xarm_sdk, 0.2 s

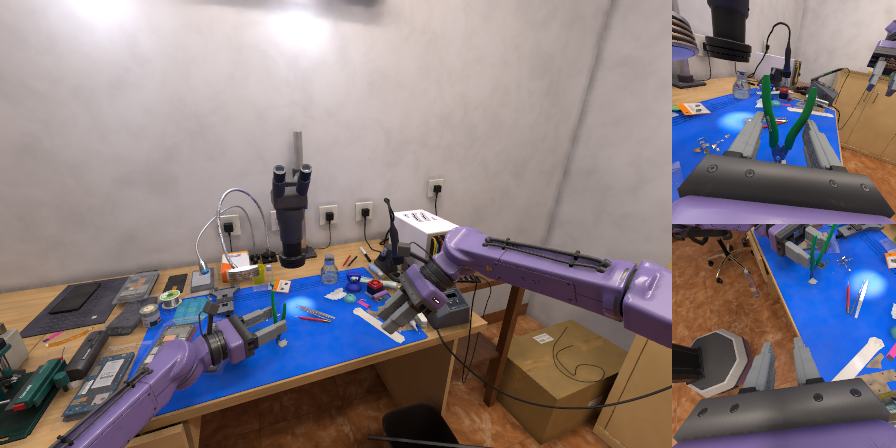R 548 -288 138, 17 65 -74, 98 -22 3, 28. L 703 -72 77, 36 -93 -2, -93 -36 -1, 55. Camera 138 -31 520, 89 -31 -34, -33 -94 0
right.set_servo_cartesian([547.6, -287.6, 138.0, 177.5, -42.5, 79.0])
right.set_gripper_position(257)
left.set_servo_cartesian([703.5, -72.1, 77.0, -147.5, -88.5, -101.6])
left.set_gripper_position(499)

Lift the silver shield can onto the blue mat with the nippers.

left.set_servo_cartesian([702.7, -71.9, 81.8, -144.9, -88.6, -104.2])
left.set_gripper_position(497)
